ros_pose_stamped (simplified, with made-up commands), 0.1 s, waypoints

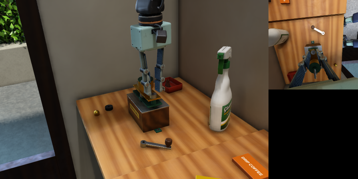R 537 6 145, -1 1 -100, -100 -5 1, 26. Base. Camera 195 -598 466, 38 82 -43, 89 -45 -7
pose: {position: {x: 0.5372, y: 0.0056, z: 0.1448}, orientation: {x: 0.726, y: -0.688, z: -0.004, w: 0.000}}
gripper: {position: 0.0263}
base: {forward: 0.0000, left: 0.0000, turn_left: 0.000}

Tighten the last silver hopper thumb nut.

pose: {position: {x: 0.5372, y: 0.0059, z: 0.1449}, orientation: {x: 0.877, y: -0.481, z: -0.004, w: 0.001}}
base: {forward: -0.0004, left: -0.0002, turn_left: 0.000}
